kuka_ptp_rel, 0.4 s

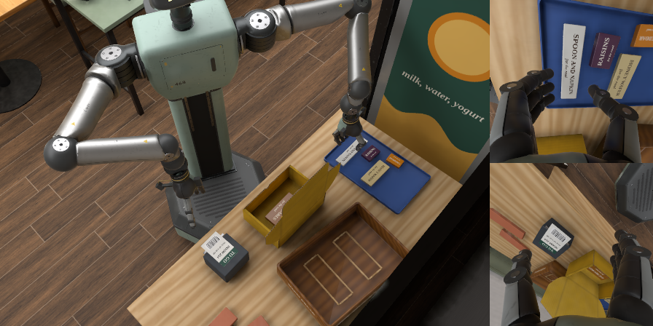R joints 96 37 -108 130 -71 -22 15, 445 -120 201, 29 9 -95, -93 27 -26, 126, tips 0 -75 145, 23 74 147, 0 74 147, -23 74 147. L joints 78 97 -113 116 -53 -20 -47, 301 527 76, 9 10 -99, 86 49 12, 54, tips 0 36 145, 23 -36 147, 0 -35 146, -23 -35 146. Torso joints 793. Base. Camera 1194 -83 1646, -51 10 -85, 28 96 -5

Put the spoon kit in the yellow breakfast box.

L: PTP_REL {A1 -0.32, A2 -0.81, A3 -0.23, A4 -1.72, A5 0.35, A6 1.92, A7 -0.59}
L: GRIP(54.1)
